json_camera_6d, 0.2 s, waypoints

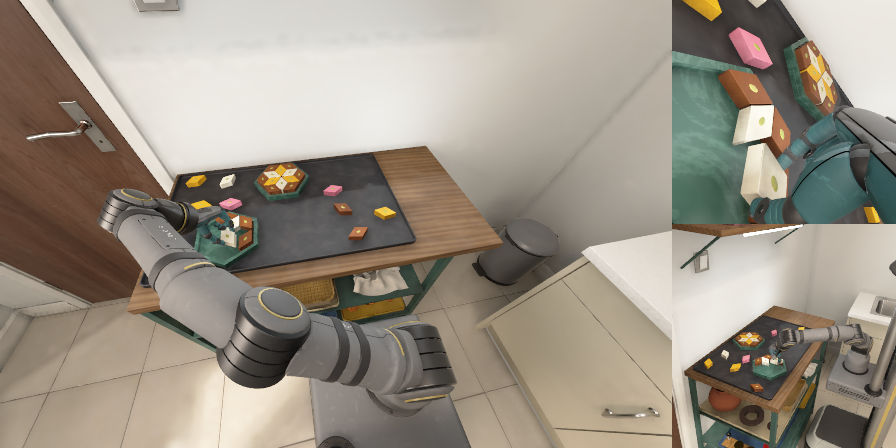R -274 28 581, 25 67 70, 29 -74 61, 17, tips 13 18 104, 13 59 105, 6 37 56. Base. Camera 528, 0 -64 -77
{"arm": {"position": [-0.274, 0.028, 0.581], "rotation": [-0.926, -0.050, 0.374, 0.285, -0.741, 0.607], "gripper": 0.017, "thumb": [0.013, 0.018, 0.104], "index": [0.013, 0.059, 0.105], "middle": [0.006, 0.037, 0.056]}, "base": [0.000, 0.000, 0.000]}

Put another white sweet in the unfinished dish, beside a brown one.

{"arm": {"position": [-0.274, 0.029, 0.582], "rotation": [-0.926, -0.050, 0.374, 0.286, -0.740, 0.609], "gripper": 0.002, "thumb": [0.013, 0.023, 0.104], "index": [0.013, 0.054, 0.104], "middle": [0.006, 0.037, 0.056]}, "base": [0.000, 0.000, 0.000]}
